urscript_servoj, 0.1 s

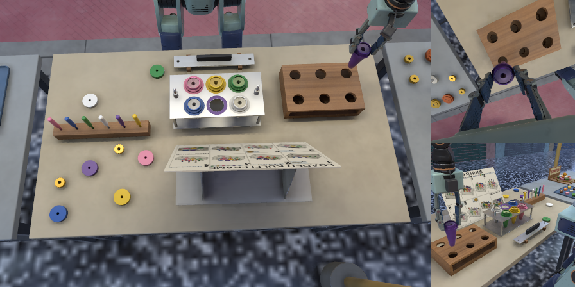R joints -64 40 -13 81 9 60 57, 354 476 209, 0 0 -100, -13 -99 0, 50. Torso joints 405. Base. Camera 907 18 1022, -32 2 -95, 4 100 1
servoj([-1.1205, 0.7014, -0.2268, 1.4099, 0.1658, 1.0453, 0.9930])
rq_move(162)
set_torso([0.405])
set_base([0.000, 0.000, 0.0000])

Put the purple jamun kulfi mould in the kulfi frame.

servoj([-1.1037, 0.6293, -0.2382, 1.4598, 0.1648, 1.0722, 0.9956])
rq_move(176)
set_base([0.000, 0.000, -0.0001])
